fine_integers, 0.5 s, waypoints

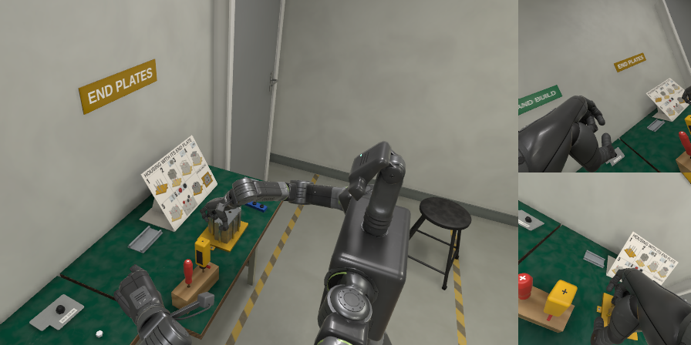R 517 -125 243, 4 6 -100, 98 -22 2, 32, tips 16 14 111, 16 79 111, 6 43 74, -10 40 66, -22 39 60. L 450 342 447, 44 -49 -75, -74 27 -61, 7, tips 18 -31 106, 18 -63 108, 6 -44 74, -10 -40 66, -21 -39 60. Base. Camera 39 782 1138, 28 -79 -54, -92 -37 7
51732,-12461,24260,-24332,-19466,-1002,3230,1644,1383,11056,1581,7889,11112,617,4337,7425,-1014,3978,6628,-2153,3895,5964,44966,34155,44674,-14982,24036,-10520,708,1769,-3123,10603,1762,-6303,10831,632,-4359,7421,-963,-4043,6623,-2120,-3916,5956,0,0,0

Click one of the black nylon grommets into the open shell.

50724,-29233,19913,-26976,-15878,-641,1742,1702,2352,10646,1768,6721,10784,582,4365,7446,-1032,3985,6709,-2133,3903,6021,44917,34160,44695,-14992,24033,-10523,708,1768,-3119,10596,1784,-6199,10813,626,-4401,7404,-970,-3982,6556,-2099,-3912,5951,3,-8,-1
